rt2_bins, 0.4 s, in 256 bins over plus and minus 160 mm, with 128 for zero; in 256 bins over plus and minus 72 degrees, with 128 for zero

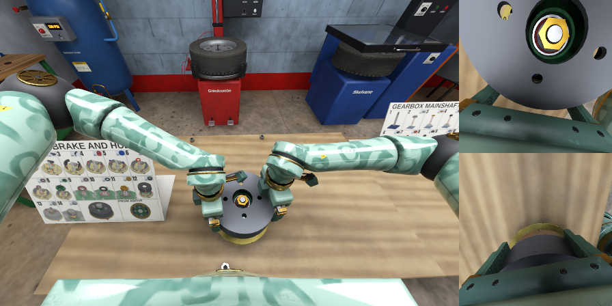R 336 -126 107, -1 0 -100, -99 -16 1, 110. L 306 48 110, 0 0 -100, -98 -17 0, 110. Base. Head 0 50. Camera 133 0 583, 64 0 -77, 0 -100 0

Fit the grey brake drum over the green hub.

0 128 127 121 128 128 128 0 128 128 121 128 128 128 0 128 128 128 128 128
